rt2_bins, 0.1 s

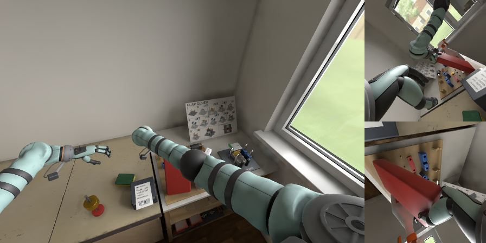R 502 -174 929, -66 -65 -38, 69 -30 -66, 0, tips 10 31 103, 16 43 104, 2 42 102. L 569 143 980, 7 -42 -91, -14 89 -42, 39, tips 13 -13 104, 18 -65 105, 3 -65 105. Base. Head -22 36. Camera 96 -31 1486, 73 -30 -62, -37 -93 2

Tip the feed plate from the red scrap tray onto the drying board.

0 128 128 128 128 131 129 255 128 128 128 128 128 128 128 128 128 128 128 128 128 128 128 131 128 128 128 128 128 128 128 128 128 128 128 128 128 128
